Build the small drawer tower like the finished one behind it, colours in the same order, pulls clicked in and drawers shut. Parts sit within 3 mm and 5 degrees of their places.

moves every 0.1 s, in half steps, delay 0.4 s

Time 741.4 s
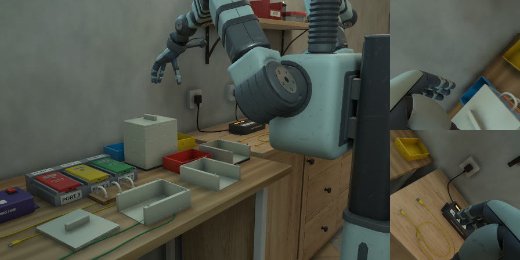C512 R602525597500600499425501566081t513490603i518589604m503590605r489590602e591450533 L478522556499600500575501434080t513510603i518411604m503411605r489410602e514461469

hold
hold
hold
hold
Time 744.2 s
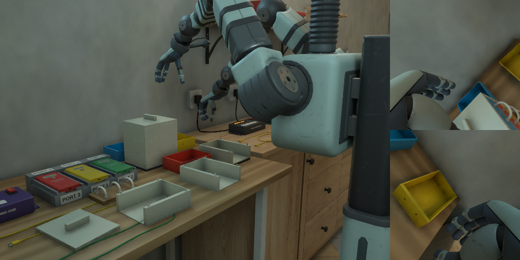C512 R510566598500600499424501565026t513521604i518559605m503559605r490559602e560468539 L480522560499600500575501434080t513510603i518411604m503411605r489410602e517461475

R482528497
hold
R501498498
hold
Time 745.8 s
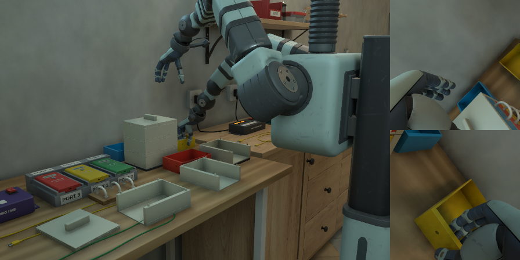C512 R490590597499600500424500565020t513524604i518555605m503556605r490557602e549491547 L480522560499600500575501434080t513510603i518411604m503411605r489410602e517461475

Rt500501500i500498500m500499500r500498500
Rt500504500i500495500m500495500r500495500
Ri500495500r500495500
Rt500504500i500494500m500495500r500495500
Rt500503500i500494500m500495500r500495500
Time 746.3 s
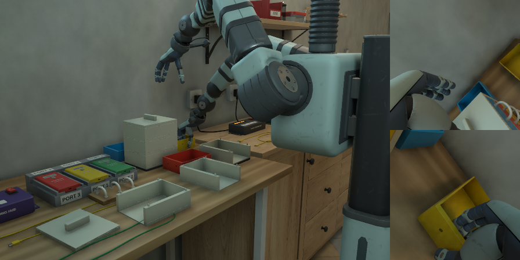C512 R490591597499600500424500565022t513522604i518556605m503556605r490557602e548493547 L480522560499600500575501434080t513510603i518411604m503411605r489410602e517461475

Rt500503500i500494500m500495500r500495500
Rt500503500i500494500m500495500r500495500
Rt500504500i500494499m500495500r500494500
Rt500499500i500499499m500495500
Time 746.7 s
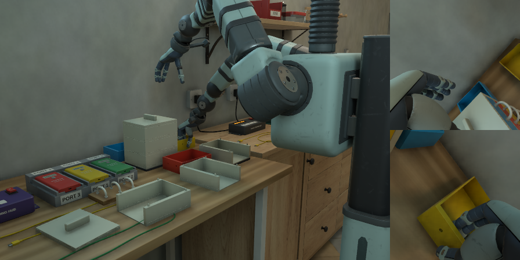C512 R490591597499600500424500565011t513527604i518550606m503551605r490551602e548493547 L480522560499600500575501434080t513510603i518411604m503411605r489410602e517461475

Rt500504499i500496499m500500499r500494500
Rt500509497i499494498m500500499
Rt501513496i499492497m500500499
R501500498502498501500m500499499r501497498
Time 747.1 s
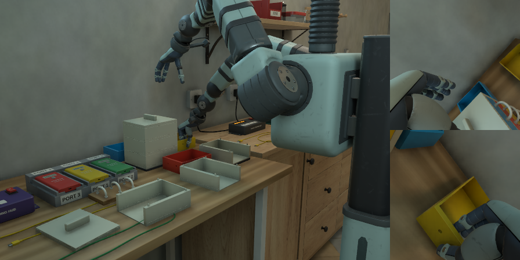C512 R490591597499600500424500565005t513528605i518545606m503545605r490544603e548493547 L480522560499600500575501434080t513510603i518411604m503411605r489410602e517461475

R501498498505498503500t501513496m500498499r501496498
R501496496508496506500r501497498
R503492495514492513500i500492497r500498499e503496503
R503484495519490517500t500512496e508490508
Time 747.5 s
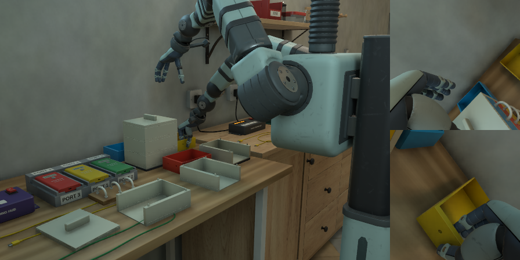C512 R490591597499600500424500565003t513529604i517544606m503544605r489541603e548493547 L480522560499600500575501434080t513510603i518411604m503411605r489410602e517461475

R505470496521490517500e509482502
R505456496518492514500
R503438495
R501430496503498503500
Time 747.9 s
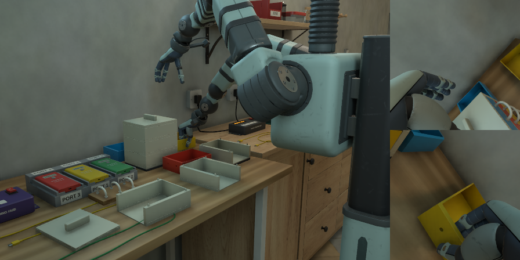C512 R490590597493599507421490561003t514529604i518545606m503544604r489540602e548492547 L479522560499600500575501434080t513510603i518411604m503411605r489410602e517461475

R501442498
R502462499
R502482499
R499492498t499511497i499490497r501496498
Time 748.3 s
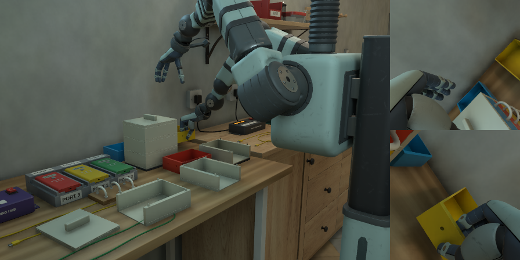C512 R490580596484597517420478556003t514530604i518545606m503544605r489541603e551485545 L480522560499600500575501434080t513510603i518411604m503411605r489410602e517461475

hold
hold
hold
hold
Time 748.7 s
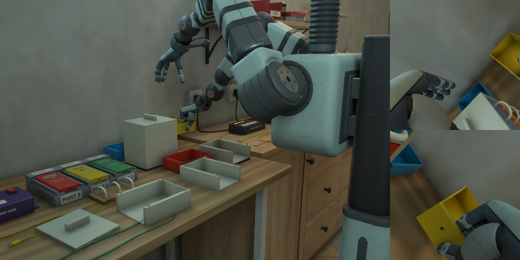C512 R490574597484597516420478556003t514530604i518546606m503544605r489541603e553479543 L480522560499600500575501434080t513510603i518411604m503411605r489410602e517461475

R501496498
hold
R501496496
hold
hold
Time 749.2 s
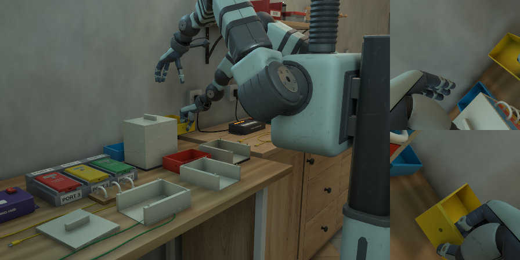C512 R490573596484597516420478556003t513529605i519545606m503544604r489541603e553479543 L480522560499600500575501434080t513510603i518411604m503411605r489410602e517461475

hold
B497498496
B487492484
B473483468
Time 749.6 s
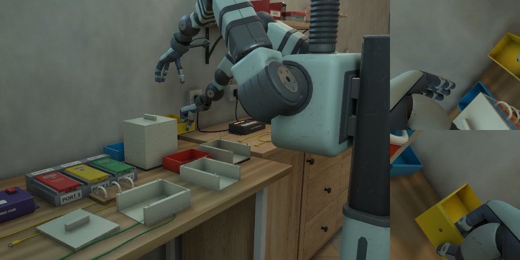C512 R490573596484597516420478555003t513529605i519545606m503544604r489541603e553479543 L480522560499600500575501434080t513510603i518411604m503411605r489410602e517461475

B461476453
B453472444
B451471441
B455473446
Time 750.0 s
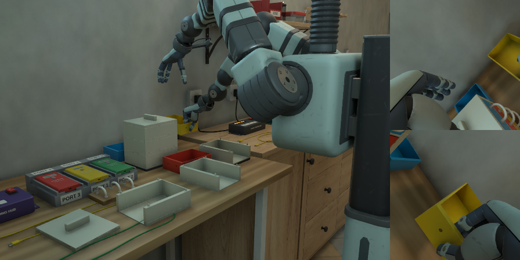C512 R496574598485597517421478558003t513529605i519544606m503544604r489541603e557479543 L484523562500600500574500432080t513510603i518411604m503411605r489410602e519461476

B463478456
B476485472
B491494488
hold
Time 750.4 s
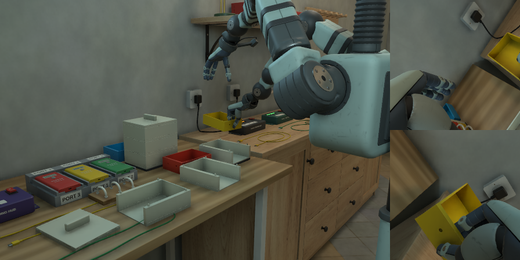C512 R544573606487597519432477570003t513529605i519544606m503544604r489541603e590478542 L527521572499600501562501421080t513510603i518411604m503411605r489410602e543461481

hold
hold
hold
hold
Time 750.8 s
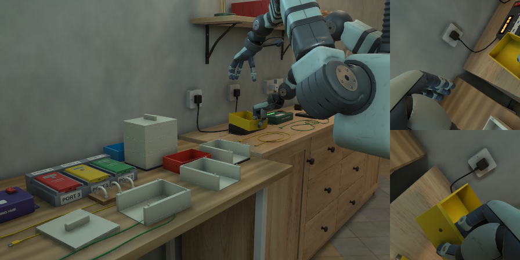C512 R563573607488597520437477574003t513529605i519544606m503544604r489541603e610480540 L544521574499600501556501417080t513510603i518411604m503411605r489410602e557461483

R505496496
hold
hold
hold
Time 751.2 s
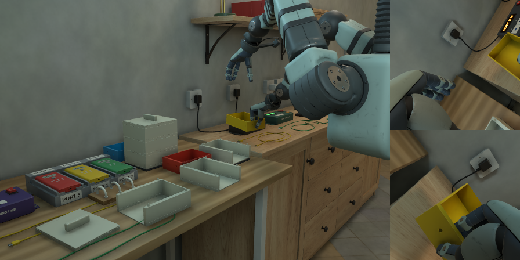C512 R562573607489597520437478574003t513529605i519544606m503544604r489541603e609479540 L542522575499600501556501417080t513510603i518411604m503411605r489410602e557461483

R501496496
R498494486500498500500
R493492473499496502500e509492502
R482486451497492503500e516480498
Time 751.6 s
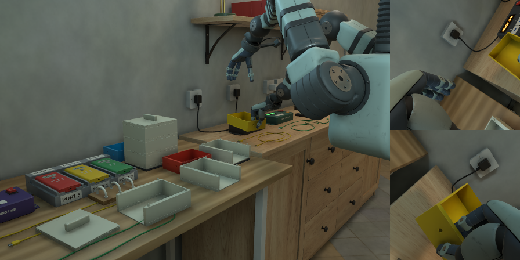C512 R562573607489597520437478574003t513529605i519544606m503544604r489541603e610479540 L542522575499600500556501417080t513510603i518411604m503411605r489410602e557461483

R474478430495490504500
R470476415495488504500e511470478
R468476407493486504500e514470482
R468480405493484504500e509476479
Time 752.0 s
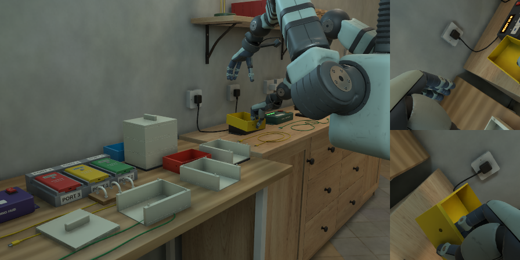C512 R561573604488597519435478573003t513529605i519545606m503544604r489541603e610478539 L543522575499600501556501417080t513510603i518411604m503411605r489410602e557461483

R468486407493484504500e499480475
R466496406493486504500e504490491
R466500406491486505500e501494496
R468506405490484503500e493500491
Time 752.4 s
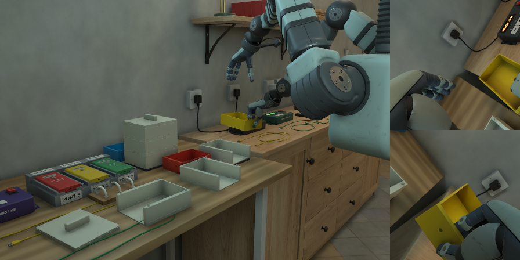C512 R554568586484598513430479568003t513529605i519544606m503544604r489541603e613471535 L543522574499600501556501417080t513510603i518411604m503411605r489410602e557461483

R468508407492484502500e494506500
R471514419493488504500e491514507
R476518436495490504500e485516504
R488514464
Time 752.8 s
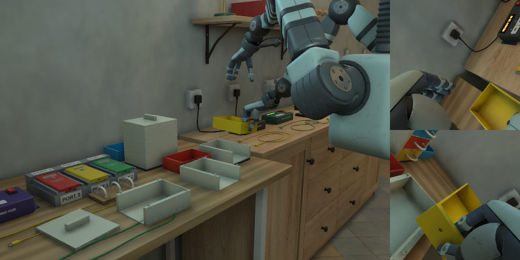C512 R547567567480598505423481561003t513529605i519544606m503544604r489541603e614468532 L542522575499600501556501417080t513510603i518411604m503411605r489410602e557461483

hold
hold
R501498498
hold
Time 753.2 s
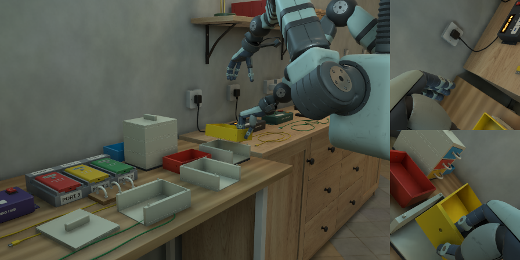C512 R541570551478597499418482555003t513529605i519544606m503544604r489541603e612469531 L543522575499600501556501417080t513510603i518411604m503411605r489410602e557461483

R499500498
R499502496498500501500
R496506495t500513495i498491496m500499500
R494508493499500502500e498514517
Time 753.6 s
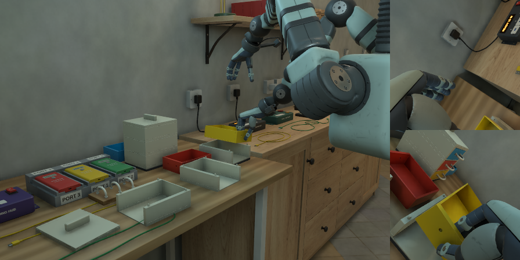C512 R541571551478597499418482555003t513529605i519544606m503544604r489541603e611470531 L543522575499600501556501417080t513510603i518411604m503411605r489410602e557461483

R494512493e501520525
R496514495e501520525
R499516498
R502512499500502500500
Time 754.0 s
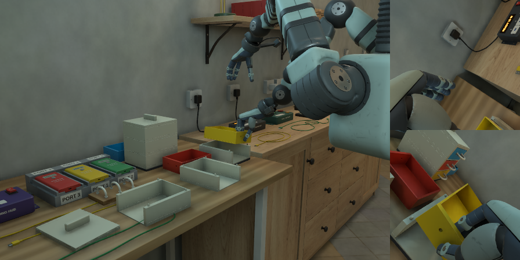C512 R540572550478597498418482555003t513529605i518545606m503544605r489541603e610470531 L543522575499600501556501417080t513510603i518411604m503411605r489410602e557461483

R502508501500504500500
R503504503502504499500
R503504503505504496500
R502506499507502494500e492508500
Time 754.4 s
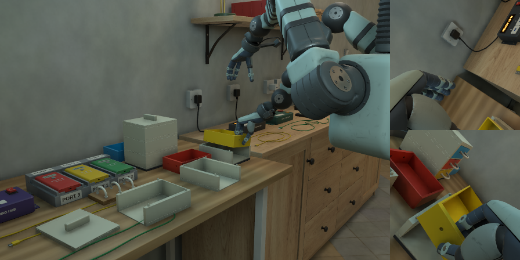C512 R540575550477597498419482555003t513529604i517545606m503544605r489540602e610474535 L543522575499600501556501417080t513510603i518411604m503411605r489410602e557461483

R499510496510500491500e490512501
R498514494512500490500e486518502
R498520494510498491500e485524506
R498526494508498492500e488530516
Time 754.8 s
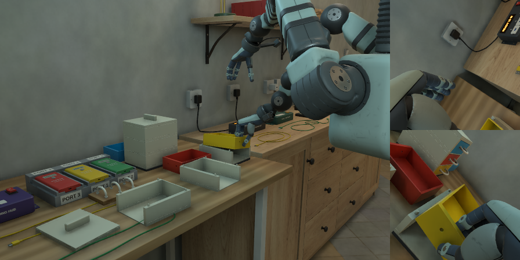C512 R540577551479598500420482557003t513529604i517545606m503544605r489542603e609475534 L543522575499600501556501417080t513510603i518411604m503411605r489410602e557461483

R498528494507498494500e491532519
R497526497505498496500e492530517
R498522499502498499500t499512496m500498499r501495498e495528518
R496516499e498524517
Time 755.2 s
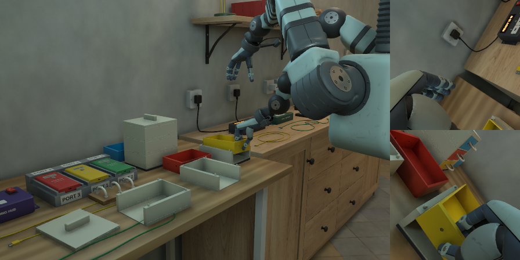C512 R540580550485599507418484555003t513529604i517545606m503544605r489541603e607477535 L542522574499600501556501417080t513510603i518411604m503411605r489410602e557461483

R498510499
R499508498
hold
hold
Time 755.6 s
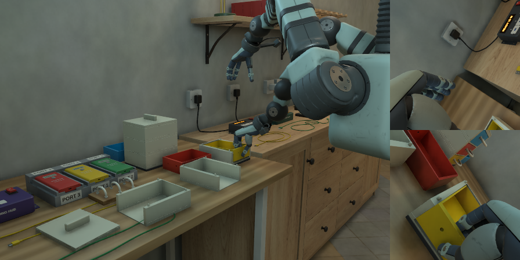C512 R539586550487599509417484554003t513529604i517545606m503544605r489541603e605483538 L542522575499600501556501417080t513510603i518411604m503411605r489410602e557461483

hold
Rt500506498i500496498m500499499r501498499 L494504487500506500500t500497501i500503501m500503500r500504500
Rt500500499i500499500m500499500r500499500 L486512471500514500500t500494501i500507501m500507500r500507500
Rt500499500i500501500m500501500r500501500 L473522447500528500500t500491501i500510501m500510500r500509500
L461532428500538500500t500489500i500510500m500511500r500510500
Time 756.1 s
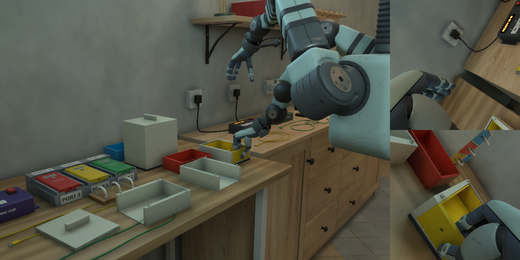C512 R539587550487599509417484553003t513529604i517545606m503544605r489540603e605486540 L542522575499600501556501417080t513510603i518411604m503411605r489410602e557461483

R499496498t499500500i500501500m500502500r500502500 L453540413500546500500t500489500i500509500m500511500r500511500
R499492498t500499500i500502500m500502500 L452544409499550498500t500489500i500510500m500511500r500511500
R502470499t500495500i500505500m500506500r500505500 L455548411499548498500t500489500i500510500m500511500r500511500
R502446499t500493500i500510499m500509500r500509500 L457550412500548500500t500489500i500511500m500511500r500511500
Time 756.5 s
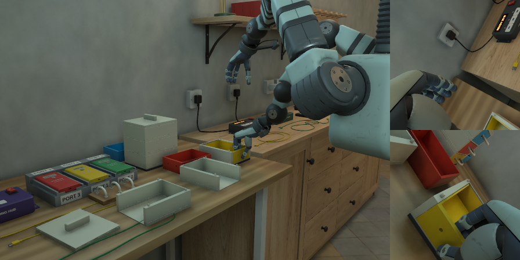C512 R539587550487599509417484553005t513527604i518546606m503544605r489541603e605486540 L540525569499600500547501412073t513504605i518419606m503417605r490417602e551459478

R504424499t500496500i500508499r500511499 L458554414500548500500t500493500
R504412499t500499500i500504500m500505501r501509499 L458558416500546500500t500492499i500505499m500502499r500506500
R502404499t500502500i500501500 L459560418500544500500t500501500i500502500m500501500r500501500
R502398501 L459562418500546500500t500499500i500503500m500503500r500502500
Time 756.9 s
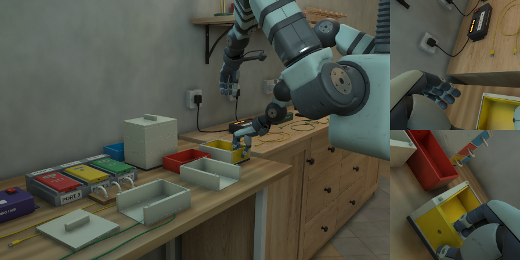C512 R538585550487599509417484553010t513525604i518548606m503547605r489543603e605484539 L530534552500600500516500401047t513491605i518431606m503431605r490431602e533457461

R504396499 L459562420498546501500t500499500i500501500m500500501
R502396499 L459564420498544501500t501484497i500508498m500504499r500502500
R502406499 L460566422500544500500t500499500i500501500m500501500
R502420501 L460566422500544500500t500498500i500501500m500502500
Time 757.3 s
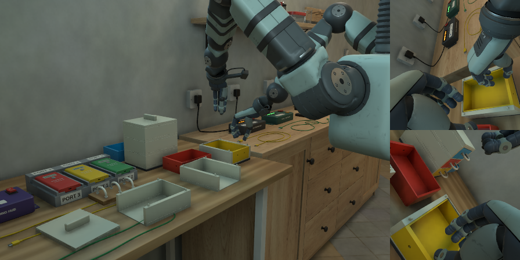C512 R538568550487599509417484553021t513522604i518555606m503555605r490555602e613472536 L521546534500600501483501402031t513482604i518439605m503438605r490439602e518464448

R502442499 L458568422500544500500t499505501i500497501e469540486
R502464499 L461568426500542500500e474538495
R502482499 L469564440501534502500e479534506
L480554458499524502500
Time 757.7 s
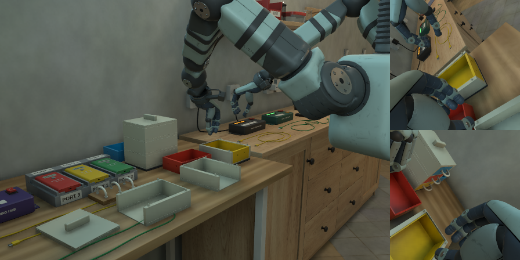C512 R538547550487599509417484553020t513523604i518555605m503555605r490555602e622461531 L512560518500600500453501412020t513475603i518444604m504441605r490441602e509472439

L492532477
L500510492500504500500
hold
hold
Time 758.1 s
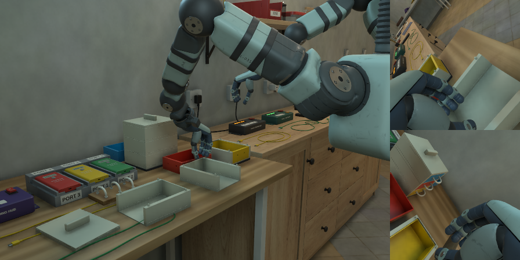C512 R538538550487599509417484553020t513523604i518555605m503555605r490555602e626458529 L503574503501600500429501429025t512479604i518442605m504441605r490441602e504479438

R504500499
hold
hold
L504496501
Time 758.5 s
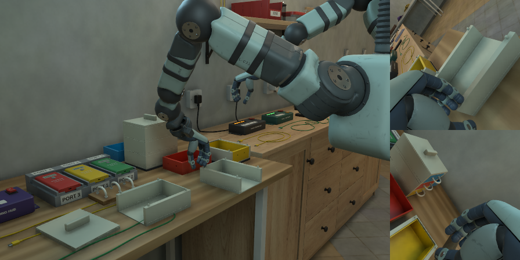C512 R538538550487599509417484553020t513523604i518555605m503555605r490555602e626458529 L502578500500600500426501433025t512480604i518441605m504441605r490441602e503481439

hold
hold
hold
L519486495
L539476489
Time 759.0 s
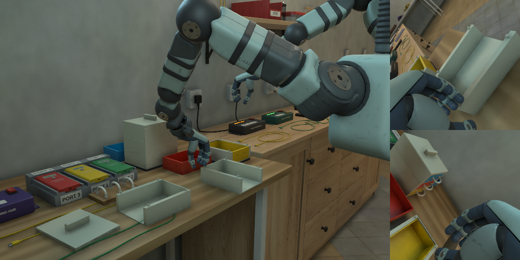C512 R538539550487599509417484553020t513523604i518555605m503555605r490555602e626458529 L502578500500600500426500433025t512480604i518441605m504441605r490441602e503481439

L561480481499502502500
L573492478
L562506483500502500500
L539518489
L517516493
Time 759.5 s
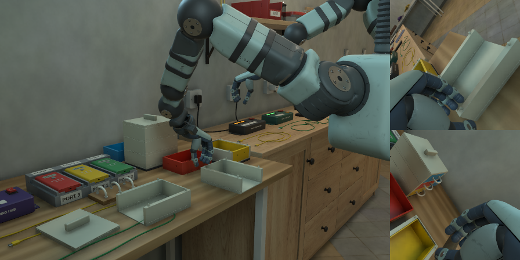C512 R538539550487599509417484553020t513523604i518555605m503555605r490555602e626458529 L506576499500600500426501433025t512480604i518441605m504441605r490441602e504479437

hold
hold
hold
hold
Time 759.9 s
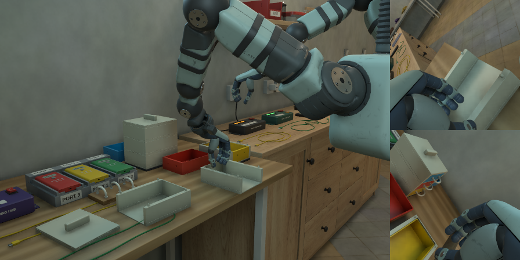C512 R539538550487599509417484553020t513523604i518555605m503555605r490555602e626458529 L517577496500600500425500434025t512480604i518441605m504441605r490441602e506476435

hold
L502506501500502500500t500499500i500501500r500502500
L502514501t501495499i500503499m500501499
L502526499t500499500i500501500m500501500r500501500
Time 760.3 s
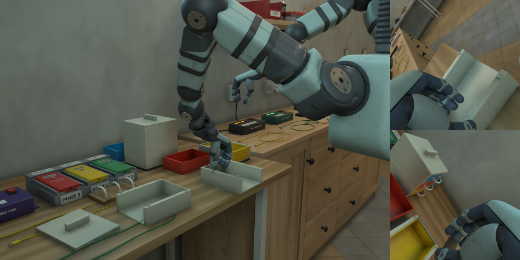C512 R538538550487599509417484553020t513523604i518555605m503555605r490555602e626458529 L518578495500600500425500434025t512480604i518441605m504441605r490441602e506477435

L502534499t500499500i500501500r500501500
L504538499t500496499i500503500m500501500
L504536499t500500501i500501500m500501500
L502526499t500499500
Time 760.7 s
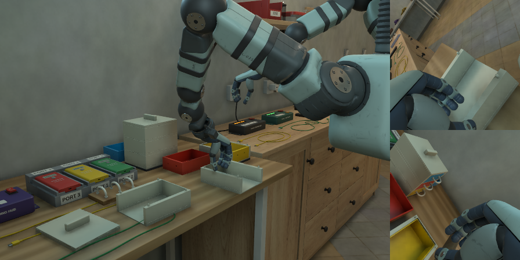C512 R538538550487599509417484553020t513523604i518555605m503555605r490555602e626458529 L518579496500600500424500435023t513478604i518443605m504442605r490442602e505478436

L502516499t500502500m500501500
L504506499t500501500
L504502499
hold
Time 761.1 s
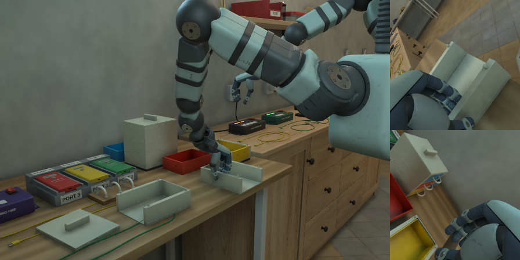C512 R538539550487599509417484553020t513523604i518555605m503555605r490555602e626458529 L518587496500600500424500435019t513476604i518445605m504443605r490443602e502482440

Lt500499500i500501500m500501500r500502500
Lt500496500i500504500m500504500r500505500
Lt500496500m500504500r500505500
Lt500496500i500504500m500504500r500505500
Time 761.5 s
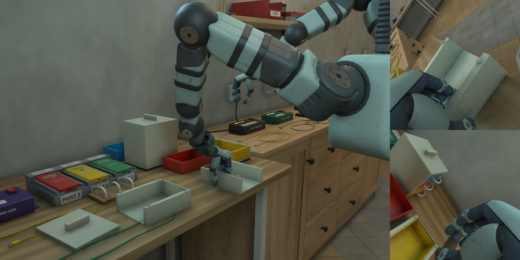C512 R539538550487599509417484553020t513523604i518555605m503555605r490555602e626458529 L518589496500600500424500435021t513477604i518444605m504444605r490443602e502484441

Lt500496500i500505500m500504500r500505500
Lt500496500m500504500r500505500
Lt500496500i500505500m500504500r500505500
Lt500501500i500500499m500505500r500505500
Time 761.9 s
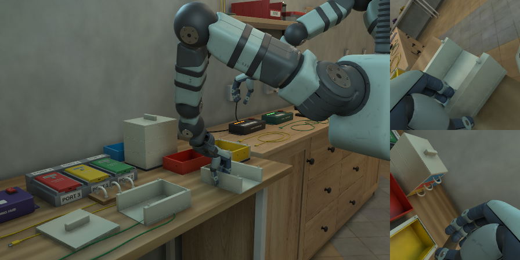C512 R538538550487599509417484553020t513523604i518555605m503555605r490555602e626458529 L518589496500600500424500435014t513474604i518448605m504447605r490448602e502484441

Lm500505500r500505500
Lt500498500i500502500m499500500
Lt500491498i500504499m500499499r500502500
Lt501486496i500507498m500500499
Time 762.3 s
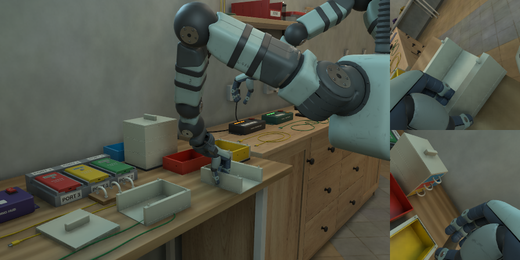C512 R538538550487599509417484553020t513523604i518555605m503555605r490555602e626458529 L518589496500600500424500435007t513472605i518451606m504452605r490454602e502484441

L502498499t501486496i499507498m500502499r500503498
L501496498505502496500t501488496
L501492498510504493500i499508497r501504498
L499486498515508487500t500489496
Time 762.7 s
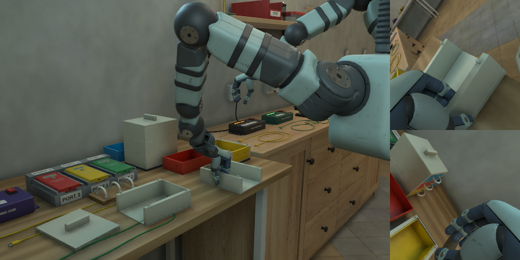C512 R538538550487599509417484553020t513523604i518555605m503555605r490555602e626458529 L518589496500600500424500435007t513472605i518452605m503453605r489456603e502484441

L499476498519510484500r501503499
L499462498515508487500
L501454498509504493500e505490465
L504464499
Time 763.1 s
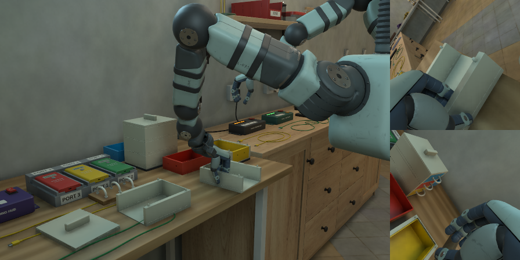C512 R538539550487599509417484553020t513523604i518555605m503555605r490555602e626458529 L518589496504600505423506436005t513471605i517452606m503453605r489457602e501485439

hold
hold
hold
hold
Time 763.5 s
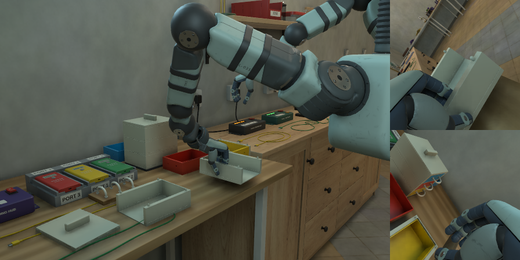C512 R538538550487599509417484553020t513523604i518555605m503555605r490555602e626458529 L517581496511598513421517441005t513470604i517451606m503453605r489457603e501485432

hold
L502470501
L502444508
L502442539500502500500t498490497i500509497m501503499
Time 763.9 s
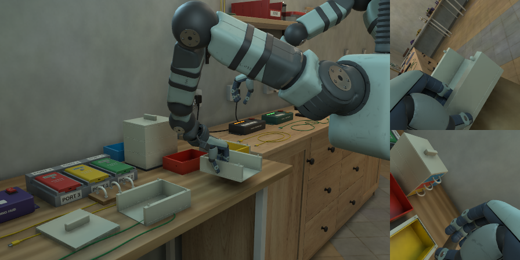C512 R538539550487599509417484553020t513523604i518555605m503555605r490555602e626458529 L518581496511599513421517441005t513470604i517451606m503453605r489457603e501485431

L501458572500504500500
L499474600499504498500
L498486613499504498500
L501492616500504500500
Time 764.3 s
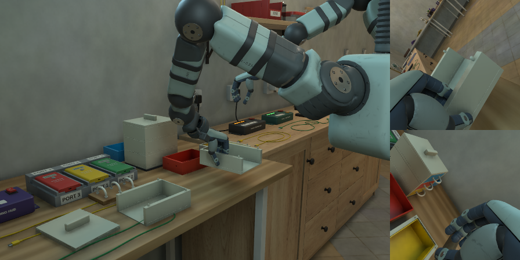C512 R538538550487599509417484553020t513523604i518555605m503555605r490555602e626458529 L518574497511598513421517441005t513470604i517451606m503453605r489457603e503482429

L503494615502504499500
L503496615502504499500
L502500613502504499500
L502504599500504500500
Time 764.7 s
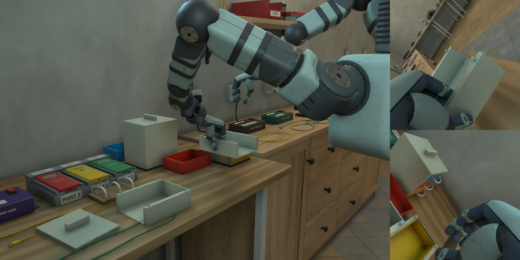C512 R538539550487599509417484553020t513523604i518555605m503555605r490555602e626458529 L517569518513599512419517444005t513471604i517452606m504454605r489457603e503482443

L502504581
L501502556
L503498534502500499500
L504498513
